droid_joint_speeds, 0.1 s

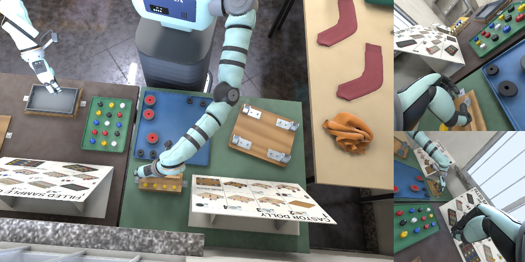R joints 47 104 -43 124 104 -35 13, 470 -300 219, 14 10 -98, 81 57 17, 0, tips 12 34 104, 18 42 105, 4 41 105. L joints 71 21 -45 44 98 -67 -24, 647 45 35, -1 -1 -100, -44 90 0, 13, tips 14 -21 90, 14 -58 91, 6 -36 62. Torso joints 209. Base. Camera 794 206 1065, -33 -2 -94, -22 97 6

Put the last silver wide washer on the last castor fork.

[0.00, 0.00, 0.00, 0.00, 0.00, 0.00, 0.00, 1.00, 0.000, 0.000, 0.000, 0.000, 0.000, 0.000, 0.000, 0.000, 0.000, 0.02, -0.04, 0.00, -0.06, -0.01, 0.01, -0.02, 0.83, 0.000, 0.000, 0.000, 0.000, 0.000, 0.000, 0.000, 0.000, 0.000, 0.000, 0.000, 0.000, 0.00]
